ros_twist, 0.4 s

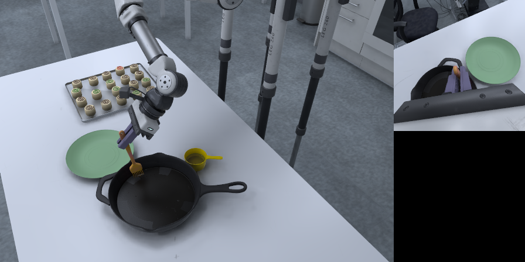R 762 285 913, 68 -12 -73, -18 -98 -1, 6. Base. Camera 923 977 1590, -37 -63 -68, -87 50 0

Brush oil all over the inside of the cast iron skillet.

twist: {linear: {x: 0.061, y: 0.207, z: 0.000}, angular: {x: 0.00, y: 0.00, z: 0.00}}
gripper: {position: 0.000}
cmd_vel: {linear: {x: 0.000, y: -0.001}, angular: {z: -0.001}}
